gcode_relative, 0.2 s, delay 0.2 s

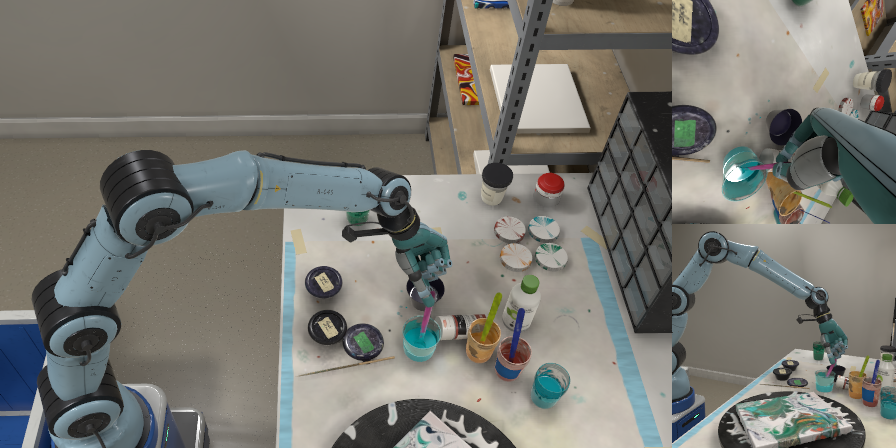R 897 185 856, 32 -70 -64, 32 71 -62, 0, tips 18 48 148, 19 63 149, 8 53 75, -12 51 66, -26 50 61. Camera 694 -572 2026, 2 63 -78, 100 -2 0

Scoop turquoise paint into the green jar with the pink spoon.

G91 G1 X-11.2 Y13.4 Z17.1 A-16.5 B2.5 C6.9 S0.4
